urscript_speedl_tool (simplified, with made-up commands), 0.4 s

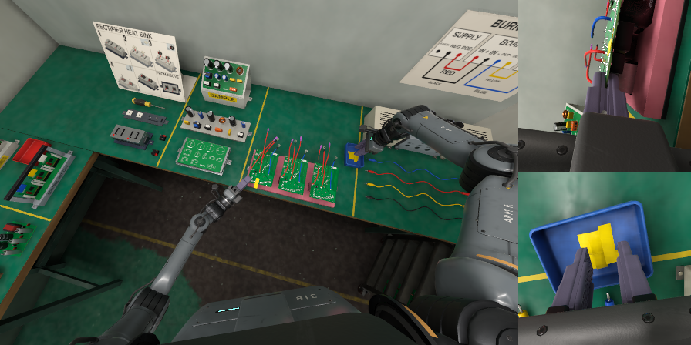R 484 767 367, -17 98 4, 25 0 97, 28. L -51 762 218, 69 0 72, 0 100 0, 2. Base. Camera 818, 0 95 31, 100 0 0

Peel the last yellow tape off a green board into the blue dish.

right: speedl(in_tool([0.180, -0.114, -0.080, -0.04, -0.06, 0.58]), a=5)
right: rq_move(179)
left: speedl(in_tool([0.000, 0.000, 0.000, 0.00, 0.00, 0.00]), a=5)
left: rq_move(255)
set_base([0.000, 0.000, 0.000])
